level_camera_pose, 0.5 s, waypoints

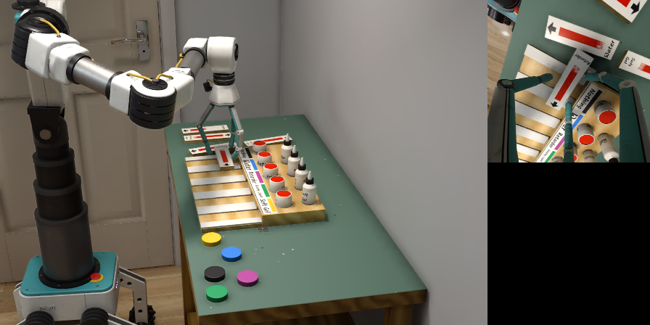R -60 798 1766, 0 100 0, 99 0 16, 74, tips 0 -44 199, 38 22 200, -37 21 200. Base. Camera 842, 0 43 90, 100 1 0
R485699691500600500599500516074t500500500i500500500m500500500 B500500500

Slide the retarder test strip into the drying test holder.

R485705691500600500599500516074
